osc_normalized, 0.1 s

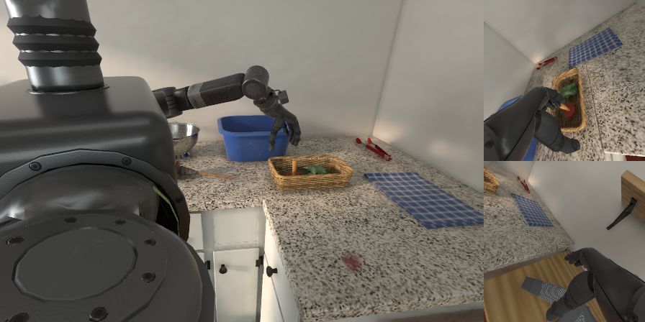R 518 -278 192, 17 5 -98, 94 28 17, 96, tips 15 -12 123, 21 106 124, 4 106 125, -13 107 122, -28 104 102. L 466 342 193, 0 0 -100, -99 -13 0, 79, tips 15 0 124, 21 -94 125, 4 -94 125, -13 -94 122, -28 -95 107. Base. Camera 51 -302 471, 35 84 -41, 92 -38 1

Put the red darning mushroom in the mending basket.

done
